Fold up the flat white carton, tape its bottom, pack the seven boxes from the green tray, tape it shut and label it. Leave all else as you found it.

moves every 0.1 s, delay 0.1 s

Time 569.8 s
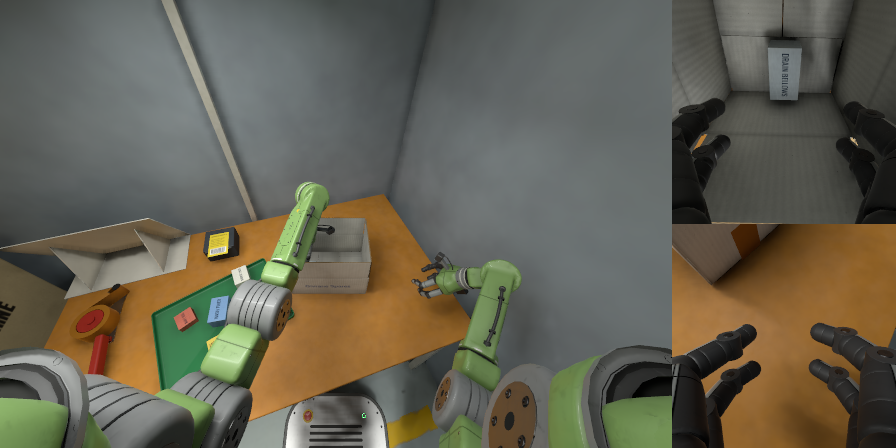C548 R574676342459582541571500570045t519470646i518531647m482531647r482470647e555627253 L469665367478598501499501400101t519559647i518442647m482442647r482558646e462609293 E500548

L488453496499500499500
L469466490498500496500
L451484486498500494500
Re500501501 L440501483497500495500e471500485
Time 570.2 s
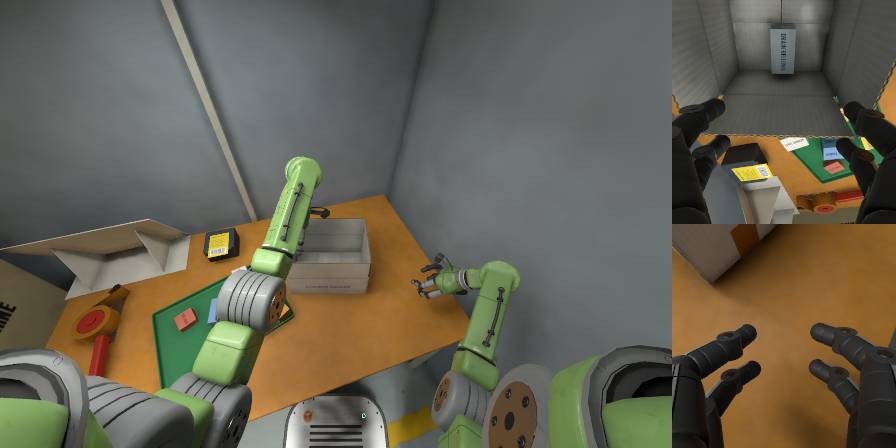C548 R574677342459582541571501570045t519470646i518531647m482531647r482470647e555628253 L464644366480598500499500400101t519559647i518442647m482442647r482558646e459600292 E500548

L435513480497501496500
L437518477498501495500
Re500499501 L440521473500500494500e475524478
L444524469502499494500
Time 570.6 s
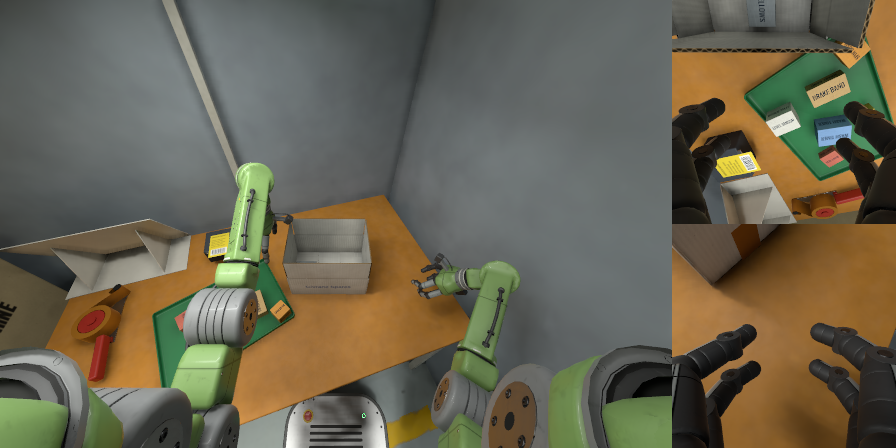C548 R574677342459582541571500570045t519470646i518531647m482531647r482470647e556628253 L439647358488599497497497400101t519559647i518442647m482442647r482558646e448603285 E500548

L447527465504499493500
L451529462504497491500
L454533460503495490500
L457535459502493491500
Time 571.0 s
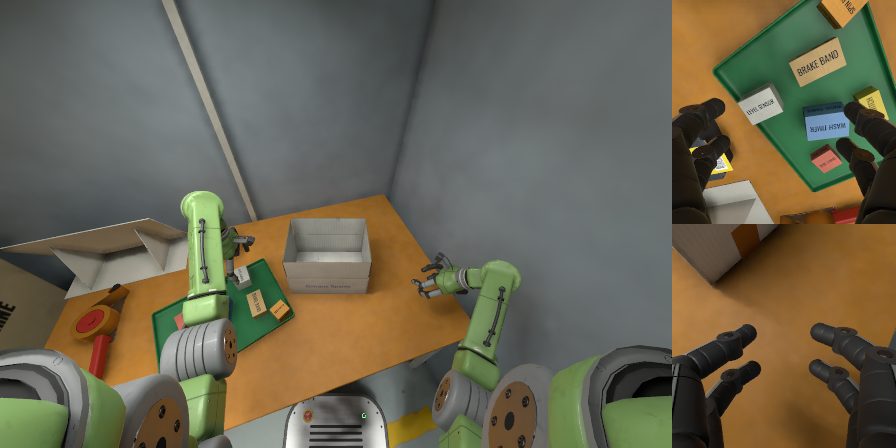C548 R574677342459582541571500570045t519470646i518531647m482531647r482470647e555627253 L419656347498600501499501400101t519559647i518442647m482442647r482558646e439613272 E500548

L461535459500491490500
L465533461499488486500
L474525472499490487500
L487512486499495493500
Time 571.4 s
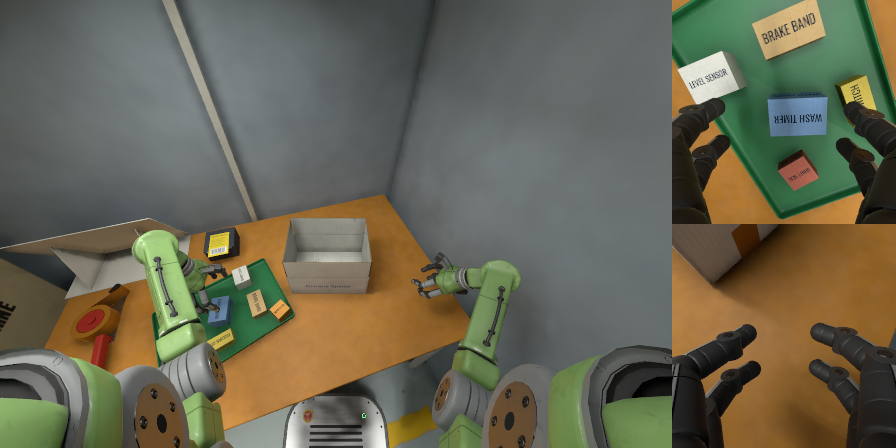C548 R574677343459582541571500570045t519470646i518531647m482531647r482470647e556627254 L401672329517598504513502401101t519559647i518442647m482442647r482558646e434619264 E500548

L497502496
hold
hold
hold
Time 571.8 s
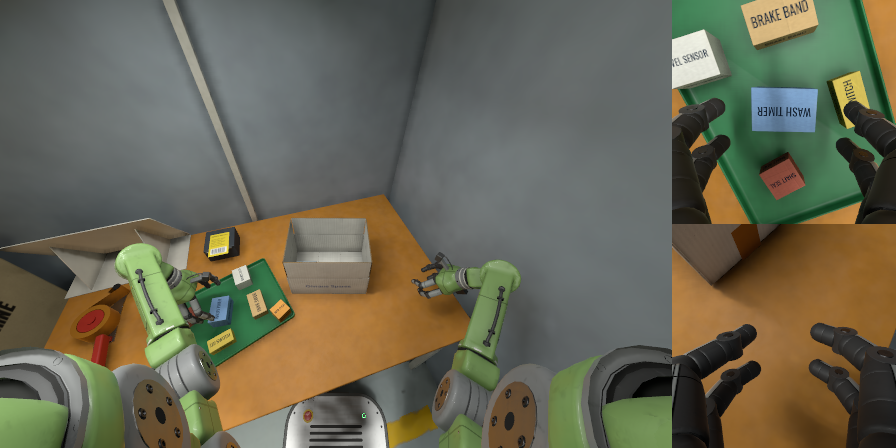C548 R574677343460582541571500570045t519470646i518531647m482531647r482470647e556627254 L398675326523597504517500402101t519559647i518442647m482442647r482558646e432619263 E500548

hold
L501500499
hold
L501499500
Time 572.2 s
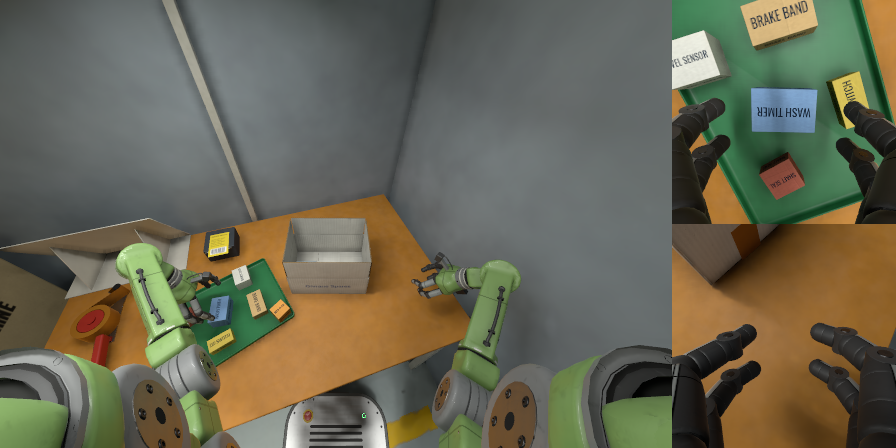C548 R574677343459582541571500570045t519470646i518531647m482531647r482470647e556627254 L398675326523597504517500402101t519559647i518442647m482442647r482558646e432619263 E500548

hold
hold
L500515499
L500531500
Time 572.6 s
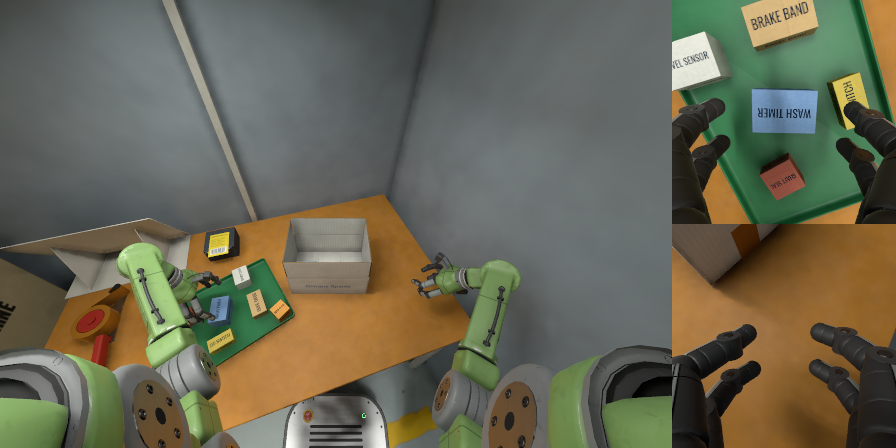C548 R574677343459582541571500570045t519470646i518531647m482531647r482470647e556627254 L398675326523597504517500401101t519559647i518442647m482442647r482558646e432619263 E500548

L500539500
L500536501
L500530499
L500521499
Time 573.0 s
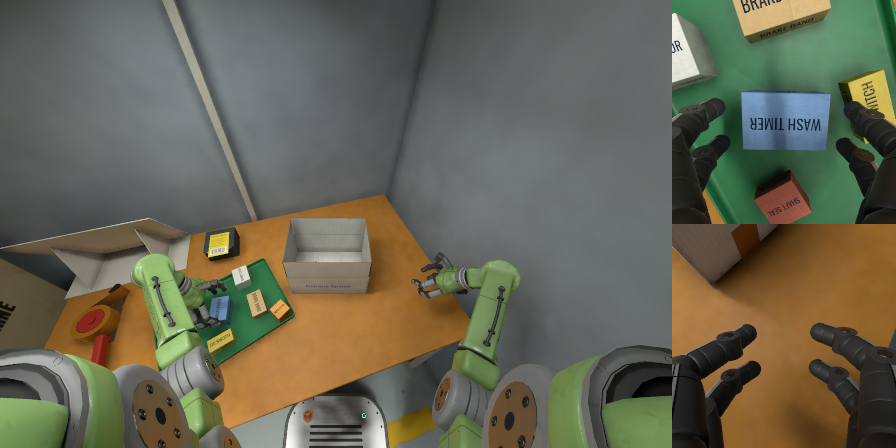C548 R574677343459582541571500570045t519470646i518531647m482531647r482470647e556627254 L398690326523597503517499401101t519559647i518442647m482442647r482558646e432625264 E500548

L500510499
hold
hold
Lt500496500i500502500m500502500r500497500
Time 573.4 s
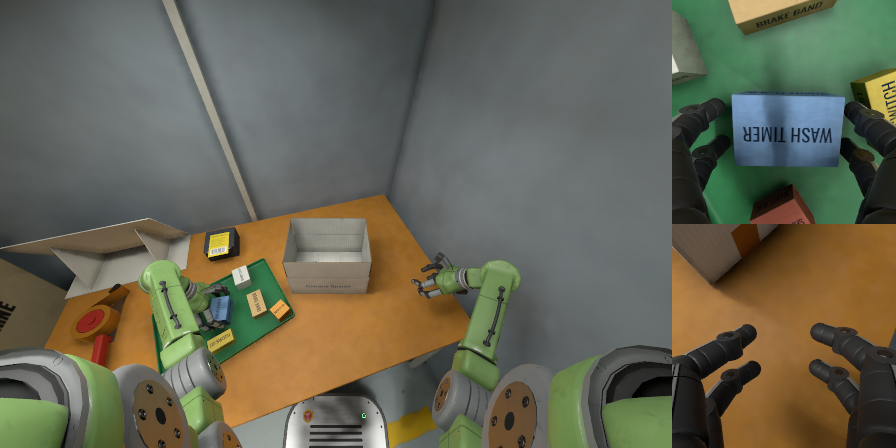C548 R574677343459582541571500570045t519470646i518531647m482531647r482470647e556627254 L398695326523597504517500401101t519559647i518442647m482442647r482558646e432627264 E500548

L500500499t500493500i500504500m500504500r500495500
Lt500494500i500504500m500504500r500495500
Lt500497500i500505500m500504500r500495500
Li500505500m500504500r500495500
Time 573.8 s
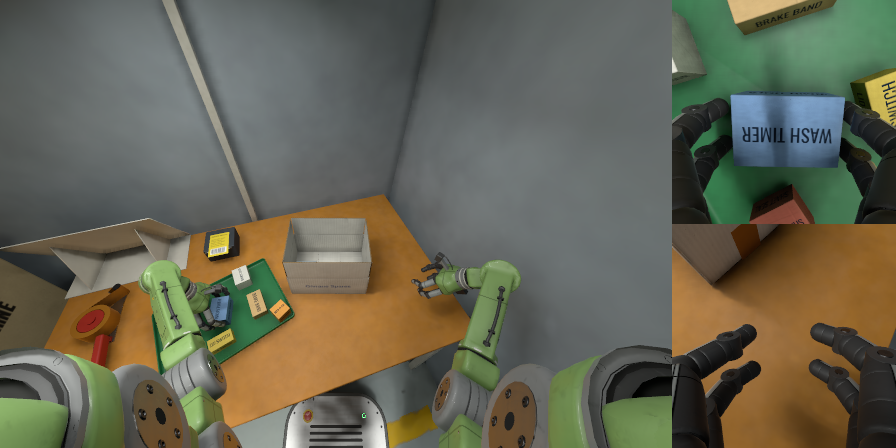C548 R574677343459582541571500570045t519470646i518531647m482531647r482470647e556627254 L398696326523597504517500402091t519553647i518445647m482445647r482554646e432627264 E500548

Li500505500m500504500r500495500
Lt500498500i500505500m500505500r500499500
Lt500497500i500505500m500505500
Lt500497500i500505500m500505500
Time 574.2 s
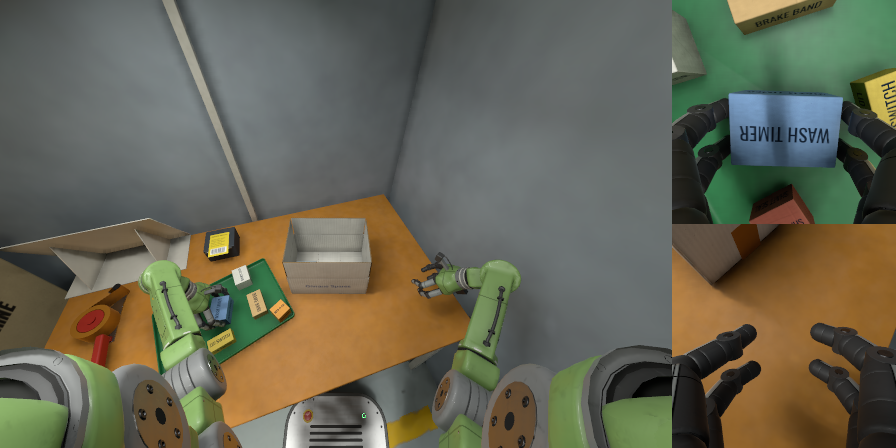C548 R574677343459582541571500570045t519470646i518531647m482531647r482470647e556627254 L398696326523597504517500402086t519552647i518450647m482449647r482550646e432627264 E500548

Lt500497500i500500499m500505500
Lt500499500i500504500m500503500r500495500
Lt500493500i500510500m500510500r500488500
Lt500489500i500518499m500516499r500481499
Lt500488500i500518499m500518499r500481499
Li500518499
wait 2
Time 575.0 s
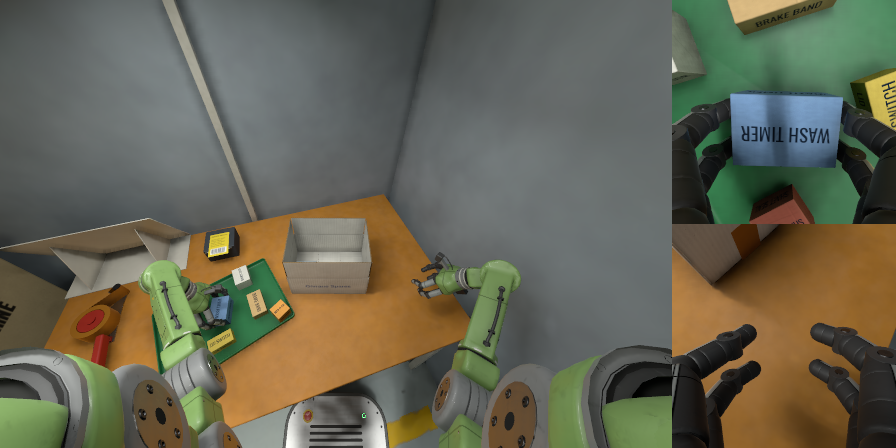C548 R574677343459582541571500570045t519470646i518531647m482531647r482470647e556627254 L398696326523597504517500402079t519549647i518454647m482454647r482548646e432627264 E500548

L500499498
L500498498
L500495499
L500488499
L500472499
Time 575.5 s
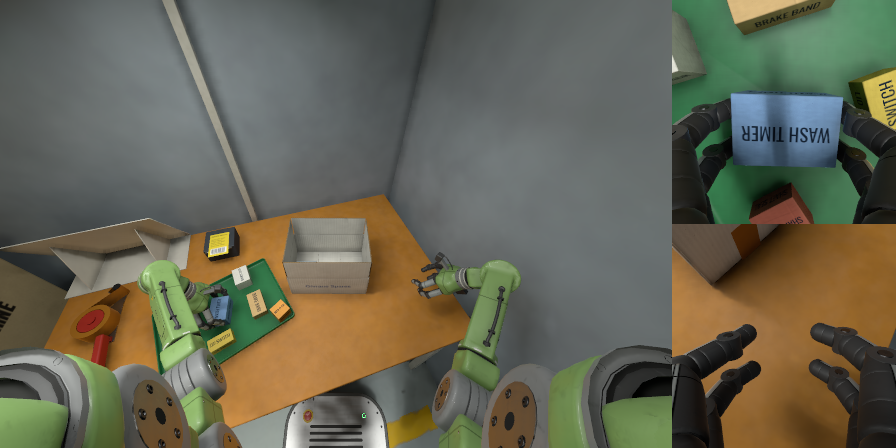C548 R574677343459582541571500570045t519470646i518531647m482531647r482470647e556627254 L398694326523597504517500402079t519549647i518454647m482454647r482548646e432627264 E500548

L502456502
L512449513500502499500
L524451525500506497500
L532455535500508496500
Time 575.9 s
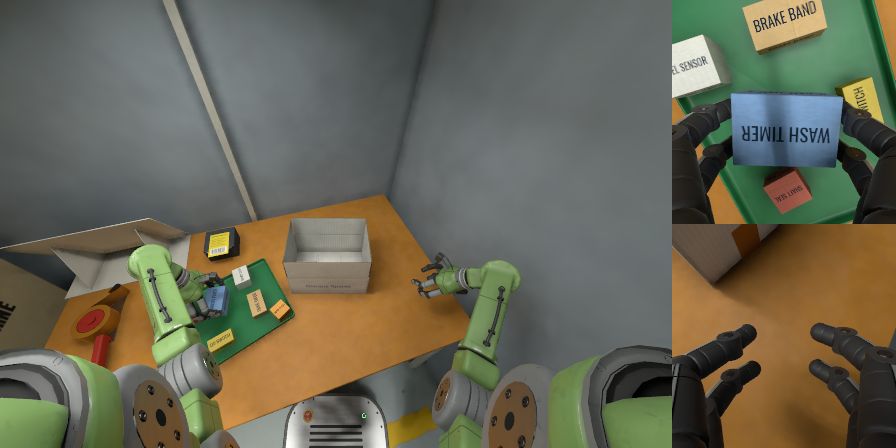C548 R574677343460582541571500570045t519470646i518531647m482531647r482470647e556627254 L401677329523597504515500401079t519549647i518454647m482454647r482548646e432621264 E500548

L536459539500508496500
L538461541501507496500
L539462540501507497500
L541462537502506498500e505479528
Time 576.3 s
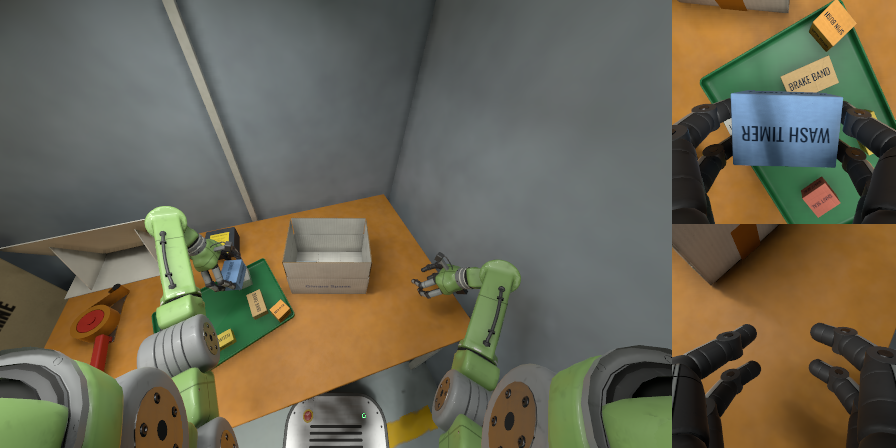C548 R574677343460582541571500570045t519470646i518531647m482531647r482470647e556627253 L416661345528596501505500400079t519549647i518454647m482454647r482548646e432610274 E500548

L543463535502505499500e509482527
L545463532503504501500e513483524
Re501503501 L547464530503502503500e517481520
L550466527504500505500
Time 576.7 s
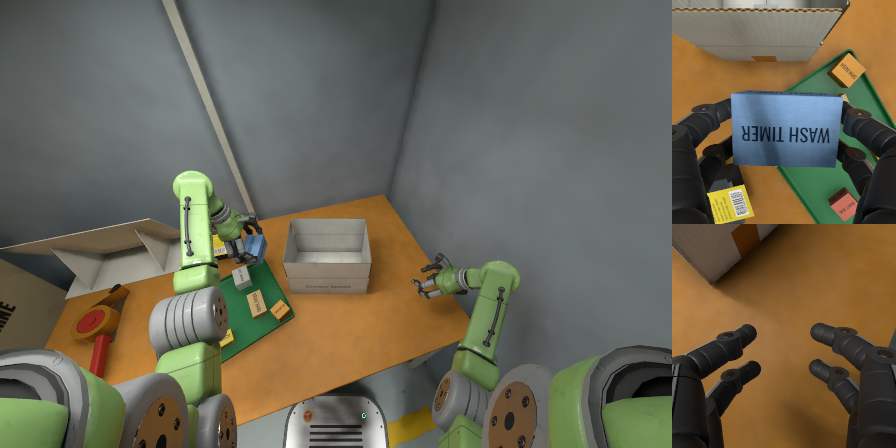C548 R574677342460582541571500570045t519470646i518531647m482531647r482470647e556627253 L434647360527596501497502400079t519549647i518454647m482454647r482548646e436602285 E500548

L554468523503499506500
L558472517502499505500
L561477511501499503500
L563483506
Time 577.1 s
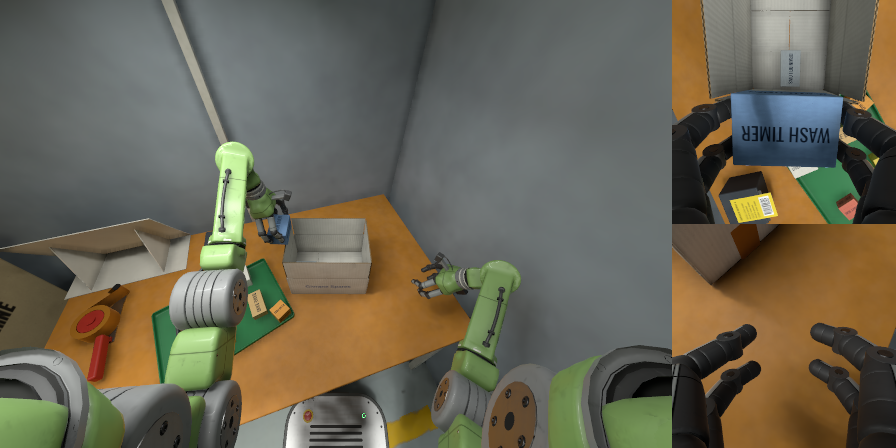C548 R574677342460582541571500570045t519470646i518531647m482531647r482470647e555628253 L457634369520598505498505400079t519549647i518454647m482454647r482548646e446594291 E500548

L565488501499499500500
Re501499501 L565493497498499499500e526497508
L565496495498499498500e526501508
L564500494497500497500e526501507
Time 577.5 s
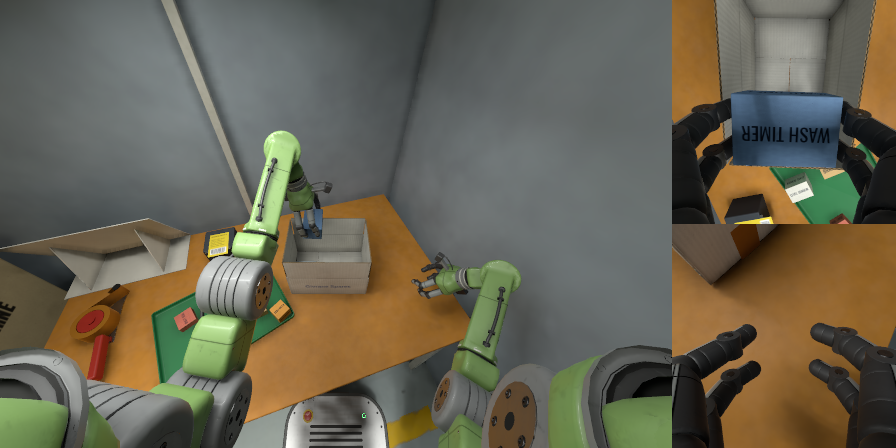C548 R574677342460582541571500570045t519470646i518531647m482531647r482470647e555628253 L481630369519598503499504400079t519549647i518454647m482454647r482548646e457590294 E500548

Re501500501 L561506494497500497500e525502508
L541528495
L520548497500501498500
L504557498
